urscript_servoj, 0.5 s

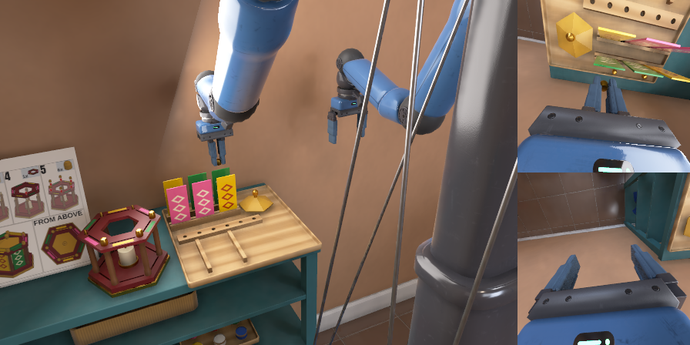R joints 6 20 87 0 -107 -6, 553 -264 980, 0 0 -100, 0 100 0, 94. L joints -9 41 48 1 -92 6, 644 126 955, -5 0 -100, 5 100 0, 14. Torso joints 807. Base. Camera -411 458 1450, 82 -36 -44, -42 -91 -5
servoj([0.1013, 0.3566, 1.5158, 0.0000, -1.8726, -0.1013]) # right
rq_move(0) # right
servoj([-0.1535, 0.7141, 0.8366, 0.0087, -1.6010, 0.0986]) # left
rq_move(216) # left
set_torso([0.807])
set_base([0.000, 0.000, 0.0000])

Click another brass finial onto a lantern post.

servoj([0.0275, 0.5180, 1.2236, -0.0018, -1.7968, -0.0824]) # left
rq_move(255) # left
set_base([0.000, 0.000, 0.0003])
